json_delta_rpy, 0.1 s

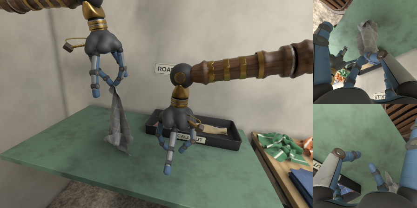R 470 -151 109, 0 0 -100, -1 100 0, 35, tips 0 -28 179, 144 0 159, 0 27 179, -146 0 157. L 479 107 339, 10 -18 -98, -3 98 -18, 0, tips 0 9 177, 116 0 177, 1 -11 176, -115 0 177. Base. Camera -42 -196 485, 90 22 -36, 26 -96 6

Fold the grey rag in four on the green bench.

{"right": {"position": {"x": 0.9, "y": 1.3, "z": 3.4}, "rotation": {"roll": 1.6, "pitch": 0.6, "yaw": -2.0}}, "left": {"position": {"x": 1.2, "y": 0.2, "z": 3.2}, "rotation": {"roll": -0.2, "pitch": -0.3, "yaw": 0.0}}}
